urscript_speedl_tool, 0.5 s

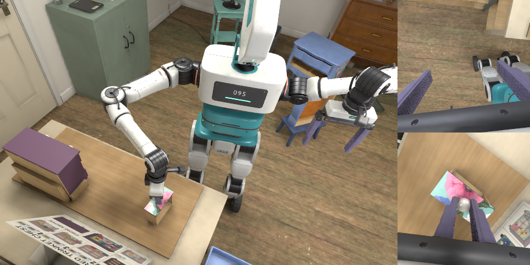R -77 967 482, 0 100 0, 1 0 -100, 23. L 476 639 533, 0 100 0, -99 0 16, 128. Base. Camera 1106, 6 75 65, 100 -8 0

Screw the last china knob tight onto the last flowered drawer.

speedl(in_tool([0.000, 0.000, 0.000, 0.00, -0.01, 0.81]), a=5) # right
rq_move(179) # right
speedl(in_tool([0.000, 0.000, 0.000, 0.00, 0.00, 0.00]), a=5) # left
rq_move(0) # left
set_base([0.000, 0.000, 0.000])
